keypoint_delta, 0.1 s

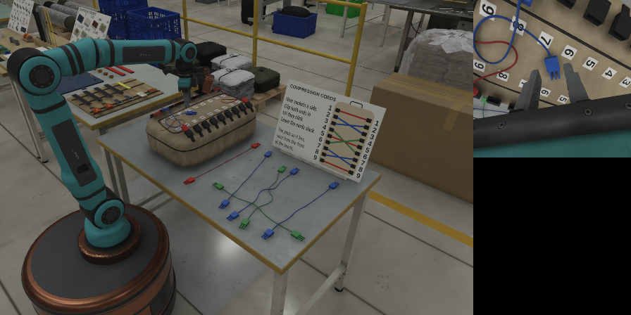R -207 680 1415, 0 100 0, 6 0 100, 34. Camera 884, 0 56 83, 100 0 0

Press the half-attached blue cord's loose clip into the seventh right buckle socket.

R501520499499500499499500499
